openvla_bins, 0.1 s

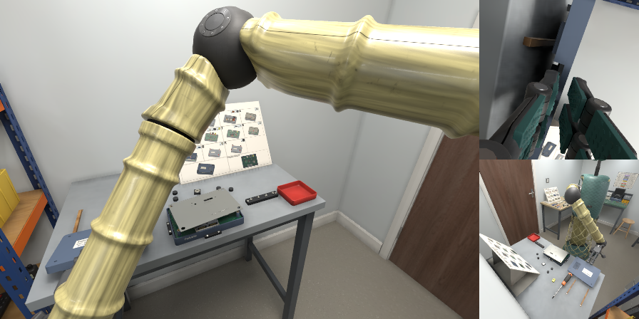R -326 218 493, -42 -16 90, -10 -97 -22, 13. Base. Camera 472, 1 -90 -44

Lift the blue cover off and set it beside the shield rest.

129 131 129 128 128 128 41 128 128 128
